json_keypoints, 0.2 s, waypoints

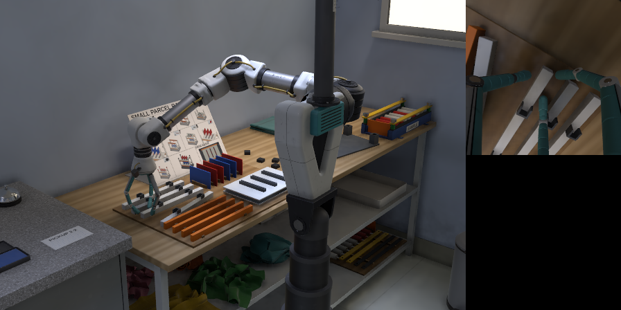R 606 102 32, 0 0 -100, 100 -3 0, 45, tips 0 -29 199, 25 14 199, -25 14 199. Base. Camera -822 1340 945, 60 -72 -36, -77 -64 0
{"arm": {"points": [605.8, 101.6, 152.3, 573.2, 102.7, 32.4, 638.1, 100.6, 32.3], "thumb": [0.0, -29.0, 199.4], "index": [25.0, 14.1, 199.0], "middle": [-25.1, 14.3, 199.3]}, "base": [0.0, 0.0, 0.000]}

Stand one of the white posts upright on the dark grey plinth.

{"arm": {"points": [606.2, 101.6, 146.3, 573.6, 102.7, 26.3, 638.7, 100.6, 26.3], "thumb": [0.0, -29.1, 199.3], "index": [25.1, 14.1, 199.0], "middle": [-25.1, 14.9, 199.2]}}
